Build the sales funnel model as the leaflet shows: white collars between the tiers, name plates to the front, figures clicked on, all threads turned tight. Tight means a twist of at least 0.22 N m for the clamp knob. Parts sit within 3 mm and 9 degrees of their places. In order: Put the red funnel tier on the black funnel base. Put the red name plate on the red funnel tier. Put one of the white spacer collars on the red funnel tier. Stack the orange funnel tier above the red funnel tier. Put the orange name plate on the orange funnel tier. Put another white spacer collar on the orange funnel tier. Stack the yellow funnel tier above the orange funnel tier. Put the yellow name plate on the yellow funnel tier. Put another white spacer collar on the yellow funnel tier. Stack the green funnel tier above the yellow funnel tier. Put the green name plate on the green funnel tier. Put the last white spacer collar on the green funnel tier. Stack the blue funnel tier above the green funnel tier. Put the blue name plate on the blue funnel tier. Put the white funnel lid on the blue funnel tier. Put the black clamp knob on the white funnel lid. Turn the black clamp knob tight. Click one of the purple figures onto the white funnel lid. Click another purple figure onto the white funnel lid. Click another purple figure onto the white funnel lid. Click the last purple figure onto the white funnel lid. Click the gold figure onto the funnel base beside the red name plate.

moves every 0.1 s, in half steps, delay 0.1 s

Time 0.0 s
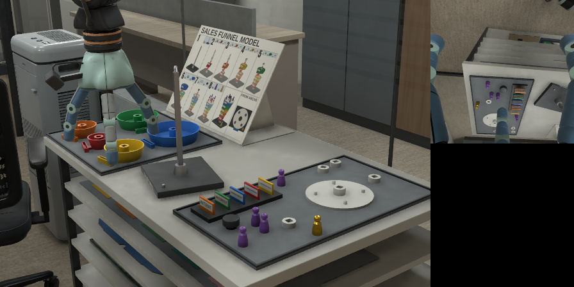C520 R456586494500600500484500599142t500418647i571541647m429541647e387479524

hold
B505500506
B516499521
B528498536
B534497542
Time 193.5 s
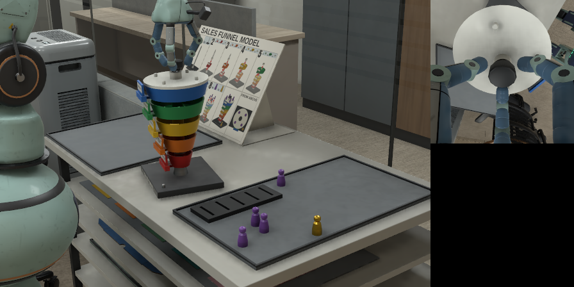C520 R476579602500600501409500458043t500471646i526515646m475515646e418475552

hold
Rt500504500i496498500m504498500
hold
Rm504498500
R500500500500506500500t500504500i496498500m504498500
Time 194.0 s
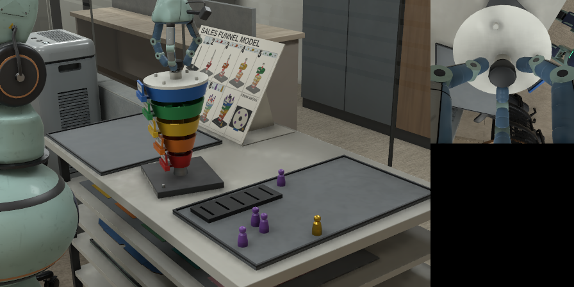C520 R476579602500600501409500458037t500474646i523514646m477513646e418475552

R500500500500528500500t500504500i497498500m504498500
R500500500500554500500t500501500i496497500m501499500
R500500500500584500500t500509496i487493494m512492494
R500500500500606500500t500520490i474486484m525484484
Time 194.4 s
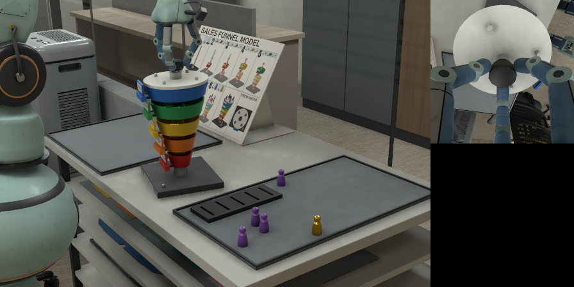C520 R476579602500600501401500485033t500476647i521512647m479513647e418475552

R500500500500614500500t500528484i466482474m534479474
R500498500500618500500i467483476m532480476
R500498500500618500500
R500498500500618500500t500526486
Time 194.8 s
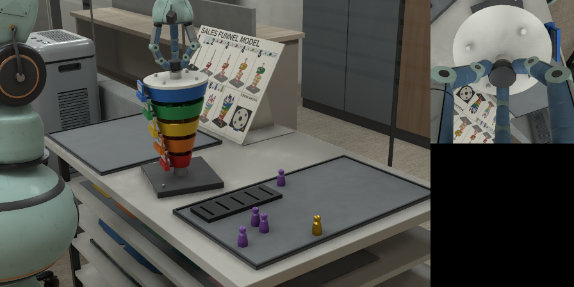C520 R476579602500600500424500565028t500478645i520510645m481512645e418475552

R500498500500618500500t500525486
R500498500500620500500i467484477m531479476
R500498500500620500500
R500498500500618500500
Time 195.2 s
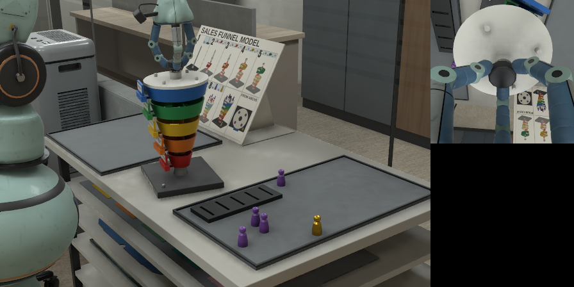C520 R476579602501600500502500600028t500478645i520510645m481512645e418475552

R500498500500618500500
R500498500500618500500
R500498500501616499500
R500498500501618499500
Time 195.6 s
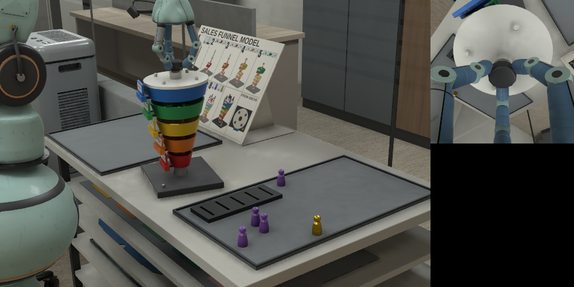C520 R476579602500600499578500563028t500478645i519511645m481511645e418475552

R500498500500618500500
R500498500500618500500
R500498500500618500500
R500498500501618499500
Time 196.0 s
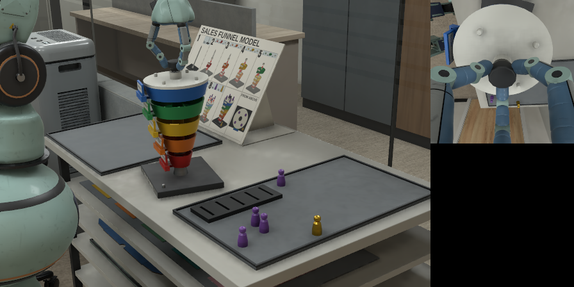C520 R476579602500600499598500480028t500478645i519511645m481511645e418475552

R501498499500618500500
R500498500500618500500
R500498500500616500500
R500498500501618499500
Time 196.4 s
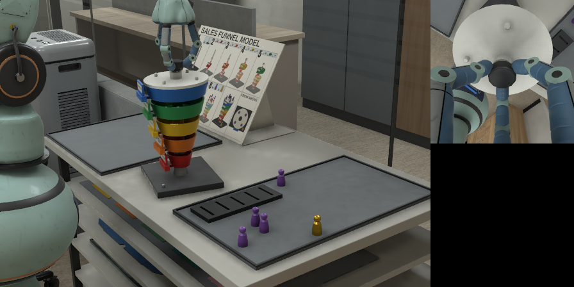C520 R476579602499600500548500412028t500478645i519511645m481511645e419475552

R500498500500620500500
R500498500500614500500
R500498500499596499500
R500498500499572499500
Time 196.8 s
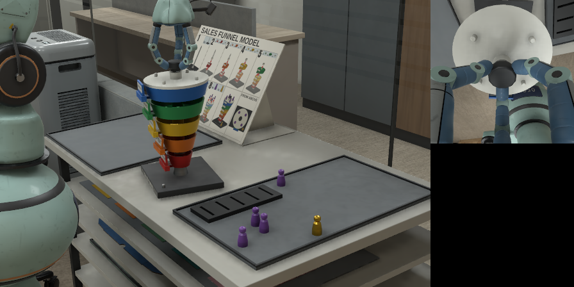C520 R476579602499600501465500406028t500478645i519511645m481511645e418475552

R500498500500540500500
hold
hold
Ri467484477
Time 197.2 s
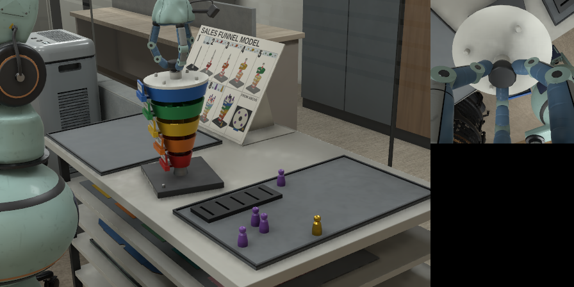C520 R476579602500600501443500418028t500478645i519511645m481511645e418475552

hold
R500496500
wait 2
Rt500513494i482491490m518489490
Rt500499500i499500500m501500500
Rt500498500i502501500m498501500
R500496500500496500500t500496500i503502500m497502500
R500498500500474500500
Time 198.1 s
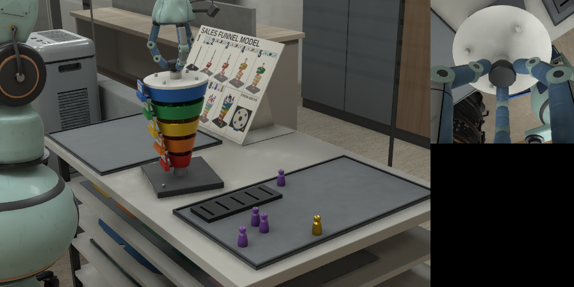C520 R476579602500600501444500417034t500475645i521513646m478513646e418475552

R500500500500446500500
R500500500500416500500i502501500m498501500
R500500500500392500500t500498501i503501501m497501501
R500500500500384500500t500497501i503501501
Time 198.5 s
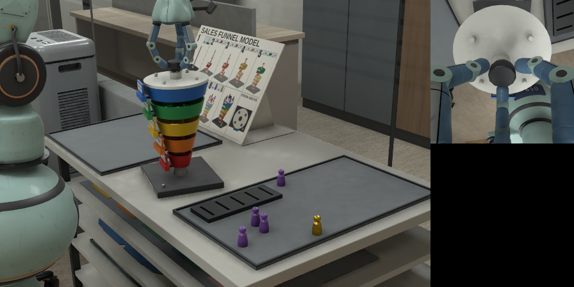C520 R476578602499600500499500400038t500473645i523514646m476514646e418475552

R500500500500384500500
R500500500500384500500
R500500500500382500500i501501500
R500500500500382500500
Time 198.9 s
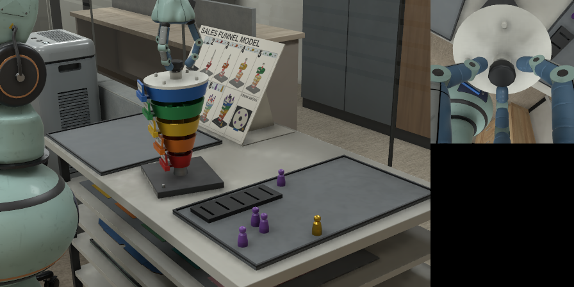C520 R476578602500600500576500435042t500471646i525514647m475514647e418475552

R500500500500382500500
R500500500500382500500
R500500500500384500500
R500500500499384501500
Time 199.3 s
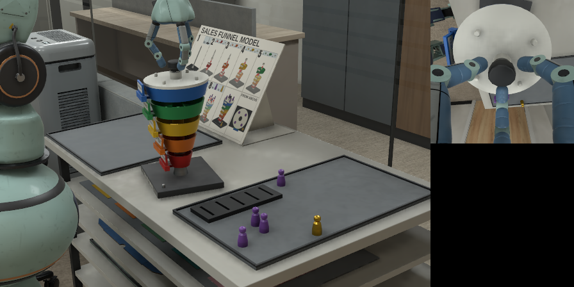C520 R476578602500600500599500517043t500471646i526515647m475514647e418475552

R500500500499382501500
R500500500500382500500
R500500500500382500500
R500500500500384500500
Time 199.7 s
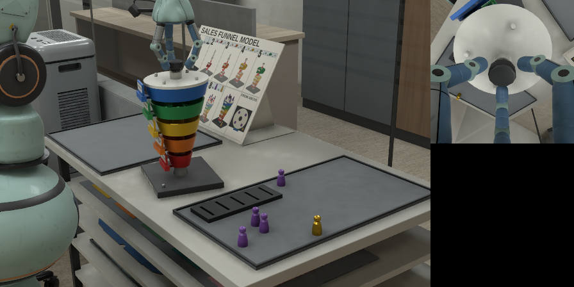C520 R476578602501600500549500587043t500471646i526515647m475514647e418475552

R500500500500384500500
R500500500500384500500
R500500500500382500500
R500500500500382500500
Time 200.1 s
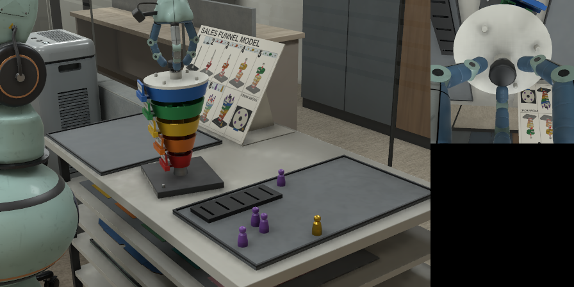C520 R476578602501600500465500594043t500471646i526515647m475514647e418475552

R500500500500382500500
R500500500500384500500
R500500500499384499500
R500500500499382499500
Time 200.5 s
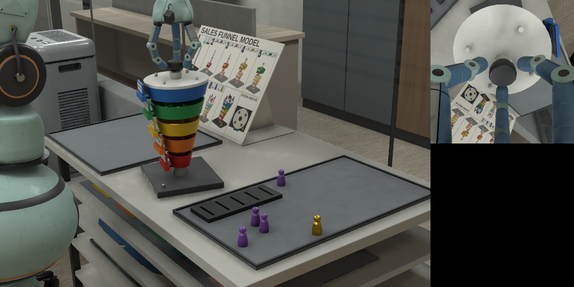C520 R476578602500600501405500532043t500471646i526515647m475514647e418475552

R499500499500386500500
R500500500500406500500
R500500500500430500500
R500500500500460500500
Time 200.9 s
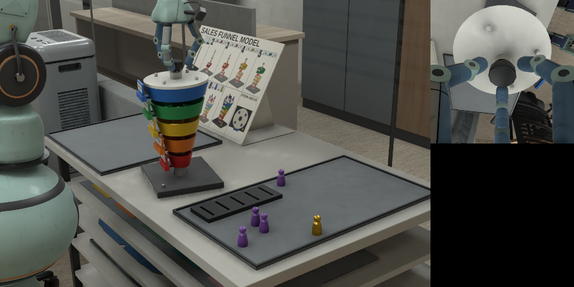C520 R476578602500600500407500463043t500471646i526515647m475514647e418475552

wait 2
R500500500500500500500
hold
Rt500504501i496497500m505497500
hold
